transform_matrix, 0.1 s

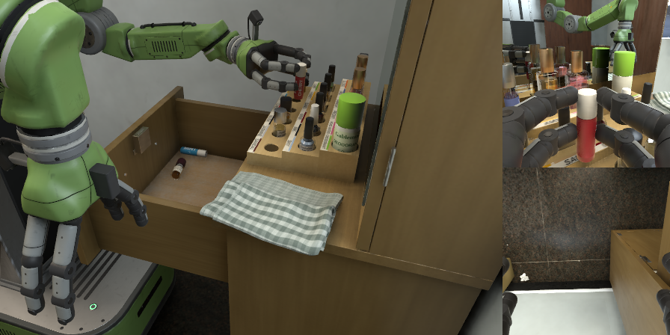R 455 -361 212, 0 0 -100, 0 100 0, 126, tips 19 -74 146, 18 74 147, -18 74 146, -18 -74 147. L 595 94 279, 87 -50 -2, -50 -87 -2, 13, tips 19 15 146, 18 -14 146, -18 -14 146, -18 15 146. Base. Camera 725 -613 564, -24 78 -57, 95 30 1
right matrix: -1.000 0.001 0.000 0.455 0.001 1.000 0.003 -0.361 0.000 0.003 -1.000 0.212; gripper: 0.126; thumb: 0.019 -0.074 0.146; index: 0.018 0.074 0.147; middle: -0.018 0.074 0.146; ring: -0.018 -0.074 0.147
left matrix: 0.005 -0.499 0.867 0.595 -0.025 -0.866 -0.499 0.094 1.000 -0.019 -0.017 0.279; gripper: 0.013; thumb: 0.019 0.015 0.146; index: 0.018 -0.014 0.146; middle: -0.018 -0.014 0.146; ring: -0.018 0.015 0.146
base: 0.000 0.000 0.000

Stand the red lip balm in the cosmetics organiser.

right matrix: -1.000 0.001 0.000 0.454 0.001 1.000 0.003 -0.361 0.000 0.003 -1.000 0.212; thumb: 0.018 -0.074 0.146; index: 0.018 0.074 0.146; ring: -0.018 -0.074 0.146
left matrix: 0.002 -0.494 0.870 0.582 -0.002 -0.870 -0.494 0.098 1.000 -0.001 -0.003 0.260; gripper: 0.000; thumb: 0.019 0.004 0.141; index: 0.018 0.001 0.140; middle: -0.018 0.001 0.140; ring: -0.018 0.000 0.140
